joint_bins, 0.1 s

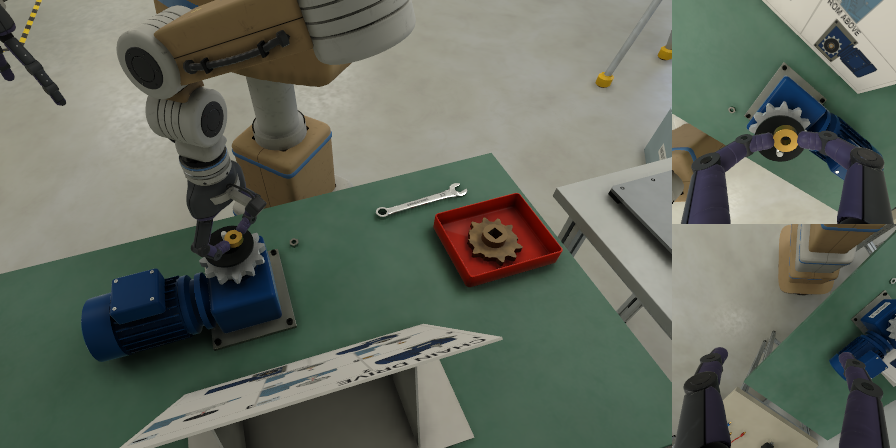R joints 120 24 -101 107 -83 27 82, 362 -190 340, 0 0 -100, 0 100 0, 126, tips 0 -74 146, 0 74 147. L joints 104 28 -113 109 -70 5 -10, 367 219 193, 1 0 -100, 100 0 1, 22, tips 0 22 130, 0 -17 130. Torso joints 659. Base. Camera 604 595 718, -51 -38 -77, -54 84 -6

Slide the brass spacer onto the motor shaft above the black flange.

128 128 128 128 128 128 128 255 128 128 128 128 128 128 131 120 126 127 130 133 139 15 128 128 128 128 128 128 129 128 128 128
